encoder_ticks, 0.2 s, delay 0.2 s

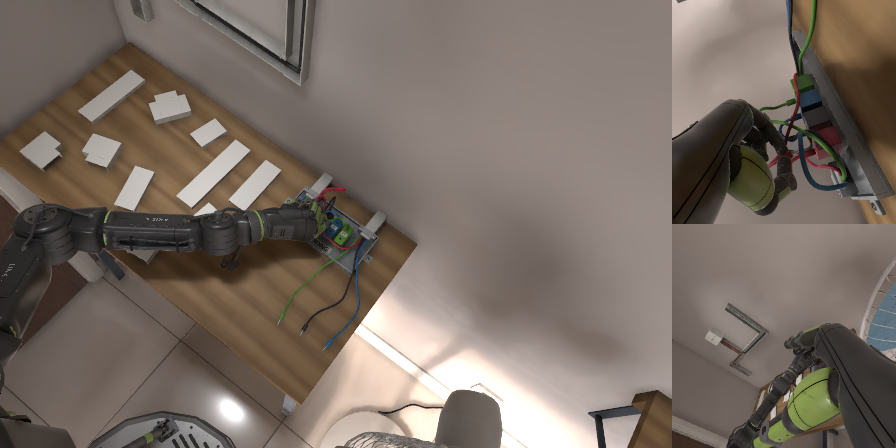R joints -6 69 40 139 -55 41 -109, 307 -169 384, -11 99 -1, 99 11 -1, 96, tips 15 -12 123, 21 106 124, 4 106 125, -13 107 122, -28 104 102. L joints 46 48 -55 94 8 -28 -16, 662 264 71, 85 39 -36, -44 89 -7, 0, tips 18 -38 106, 19 -54 109, 6 -45 62, -11 -43 56, -22 -42 51. Torso joints 401. Base. Camera 321 -88 1043, 33 27 -90, 80 -59 11
1975,2828,2501,3631,1420,2516,809,96,15,-12,123,21,106,124,4,106,125,-13,107,122,-28,104,102,2572,2597,1424,3118,2135,1731,1863,0,18,-38,106,19,-54,109,6,-45,62,-11,-43,56,-22,-42,51,401,0,0,2048

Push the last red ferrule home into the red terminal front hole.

1975,2828,2501,3631,1420,2516,808,96,15,-12,123,21,106,124,4,106,125,-13,107,122,-28,104,102,2553,2590,1440,3118,2100,1738,1871,0,20,-53,97,22,-39,99,7,-45,62,-11,-43,55,-22,-42,51,401,0,0,2048
